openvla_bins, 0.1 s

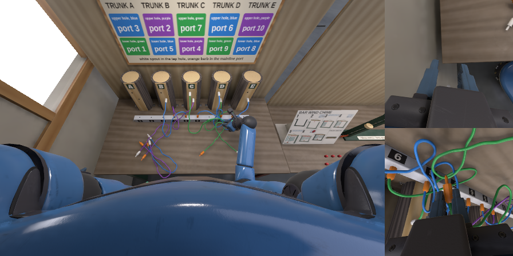R 222 -28 870, -29 -1 96, -67 71 -20, 15. L -548 201 618, -22 -5 97, 91 34 22, 36. Base. Head 0 62. Camera 1738, 0 -47 -88

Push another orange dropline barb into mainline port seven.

122 121 131 138 113 141 0 128 128 128 128 128 128 98 128 128 128 128 128
